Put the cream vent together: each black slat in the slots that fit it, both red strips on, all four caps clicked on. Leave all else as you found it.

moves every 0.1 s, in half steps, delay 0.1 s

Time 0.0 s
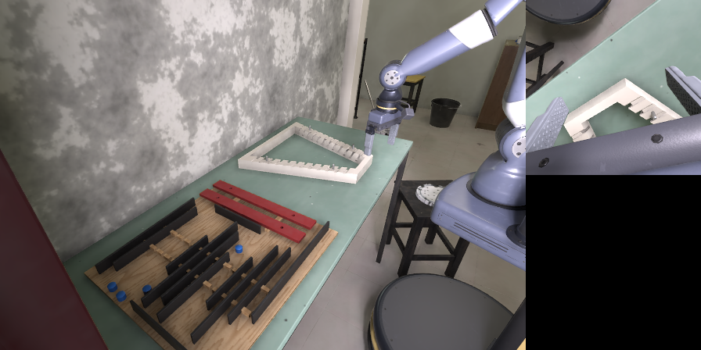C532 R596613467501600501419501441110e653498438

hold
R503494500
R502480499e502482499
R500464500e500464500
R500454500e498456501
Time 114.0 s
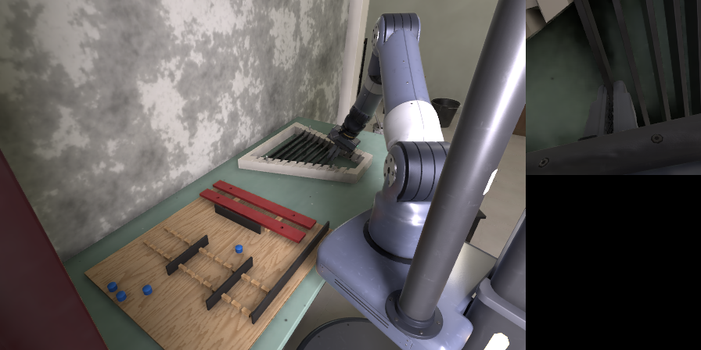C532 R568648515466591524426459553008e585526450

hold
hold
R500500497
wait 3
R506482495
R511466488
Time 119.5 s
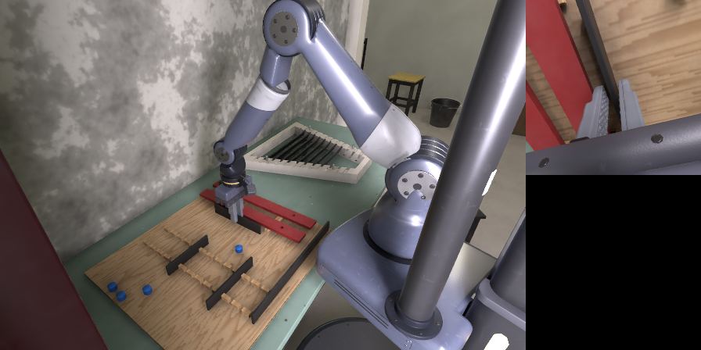C532 R483648424501600500441501419015e520515405

hold
R503498500500500500485
hold
hold
hold
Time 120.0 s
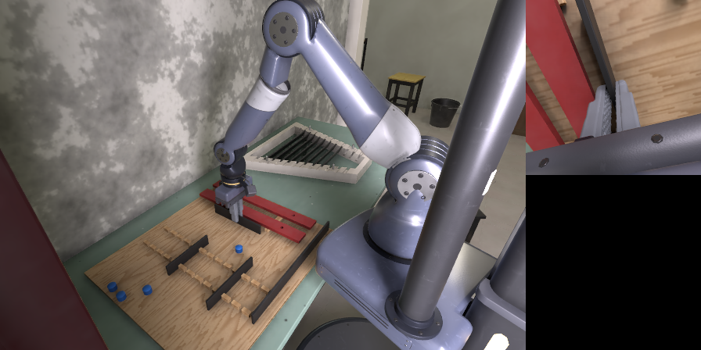C532 R483648424501600500441501419006e520515405

hold
hold
R500482500
R502464499
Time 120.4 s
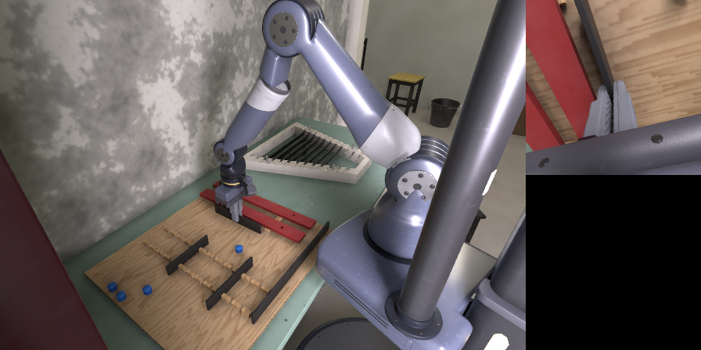C532 R483647425501600501441501419005e521514405

R504446499
R508434504498502501500
R521430514500508503500
R538438528499516506500
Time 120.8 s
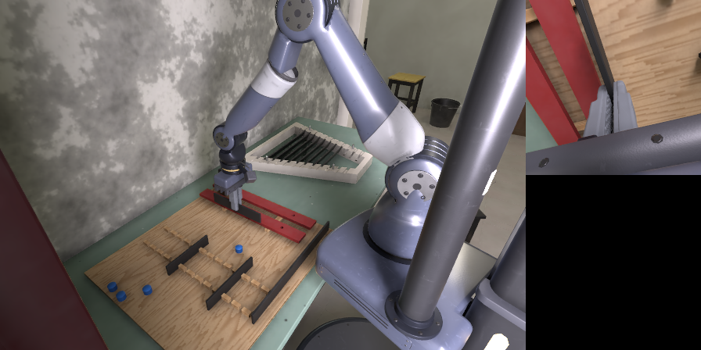C532 R484635425500600500440500420005e526508403

R556454542499524508500
R570470552499530508500
R577484559499534508500
R580494562500534510500
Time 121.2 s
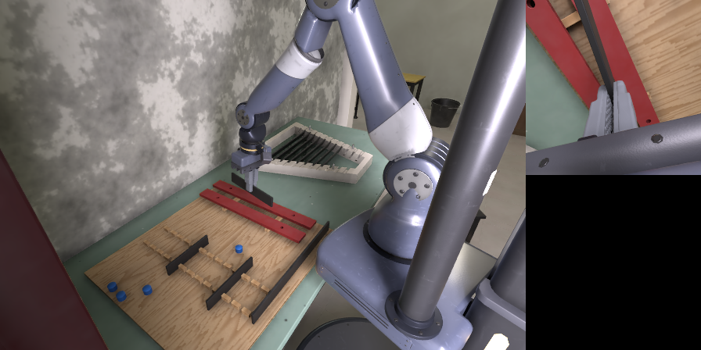C532 R496627435494600500426496433005e539500404

R582498565500534510500
R582498565500536510500
R582498565500536510500
R582498565500536510500
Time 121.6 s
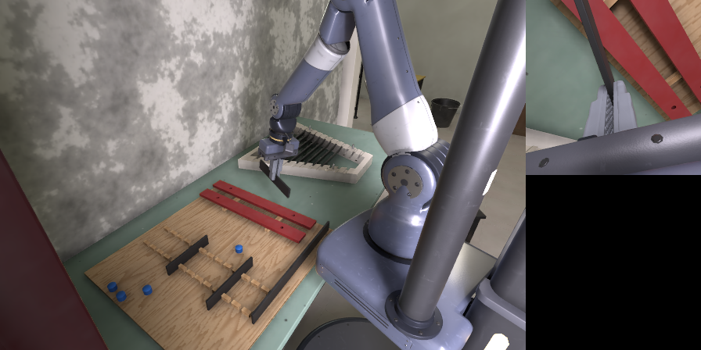C532 R513626449486599502412489454005e550498410

R582498565499536511500
R584498564499536511500
R584498564500536510500
R582498565500536510500
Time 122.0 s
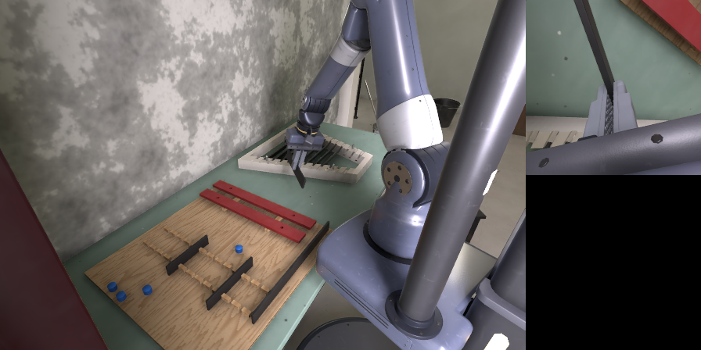C532 R531626462479598506404480480005e561497416

R581498563500534510500
R582498565500534510500
R582498565500536510500
R584498566500536510500
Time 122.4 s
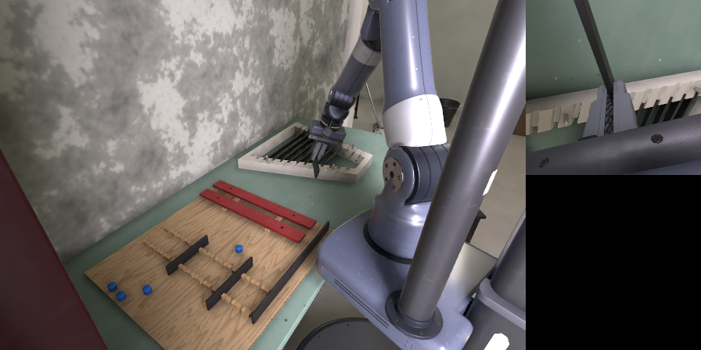C532 R549626476473596512404473505005e571499422

R582498565500536510500
R582496565502536512500
R578500563500534510500
R575502563500532510500
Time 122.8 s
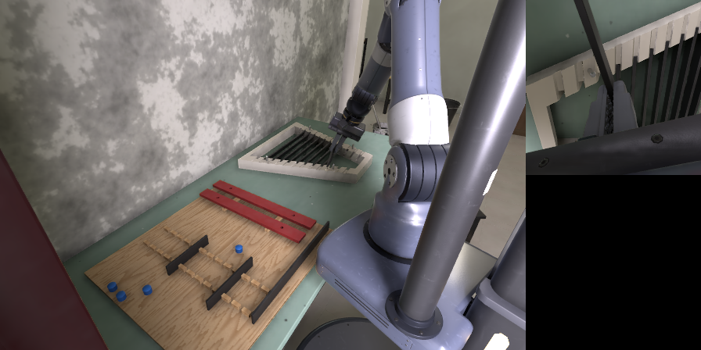C532 R566625491470593520412465531005e581502427

R569510560500532510500
R558520556499528508500
R535536547499520506500
R511546537501514504500
